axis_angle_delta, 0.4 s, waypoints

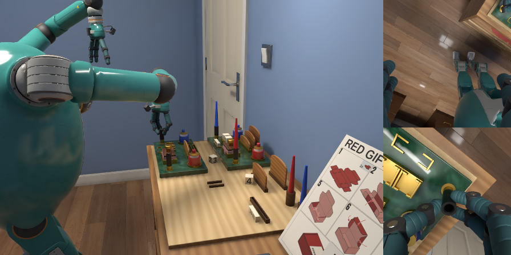R 501 23 88, 0 0 -100, -19 98 0, 7, tips 0 -13 145, 12 13 146, -12 11 146. L 358 253 383, 0 -1 -100, 0 -100 1, 126, tips 0 75 145, 12 -74 147, -12 -74 147. Base. Camera -181 -1047 507, 59 75 -31, 78 -62 -3

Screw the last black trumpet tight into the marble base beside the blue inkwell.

right position: -0.2 0.1 0.1; rotation: 0.00 0.01 -1.00 50.9; gripper: 0.0; thumb: 0.0 1.3 -0.6; index: 0.0 -1.1 -0.4; middle: 0.0 -0.8 -0.3
left position: 0.0 0.0 0.0
base: 0.0 0.0 0.0
